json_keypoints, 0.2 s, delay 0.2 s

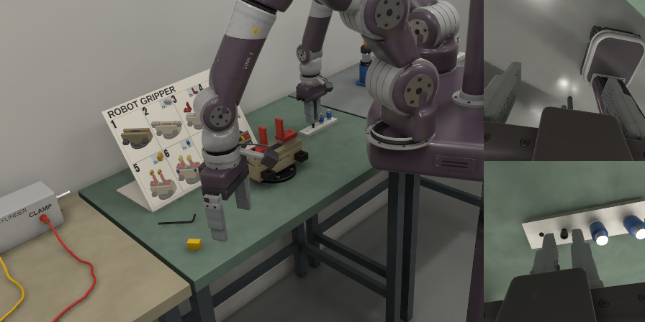R 436 -364 47, 0 0 -100, -41 -91 0, 19. L 323 433 207, 0 0 -100, 0 -100 0, 94. Base. Camera -99 1131 764, 42 -77 -47, -90 -42 -12
{"right": {"points": [435.8, -363.4, 167.0, 444.1, -345.8, 47.0, 428.1, -381.3, 47.0]}, "left": {"points": [322.9, 432.7, 327.1, 322.7, 375.6, 207.1, 322.7, 489.6, 207.0]}, "base": [0.0, 0.0, 0.000]}

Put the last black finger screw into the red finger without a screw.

{"right": {"points": [435.0, -363.0, 154.0, 443.7, -345.5, 34.0, 427.7, -381.0, 34.0]}, "left": {"points": [322.6, 432.6, 327.2, 322.5, 375.5, 207.2, 322.5, 489.5, 207.1]}, "base": [0.1, -0.1, 0.000]}
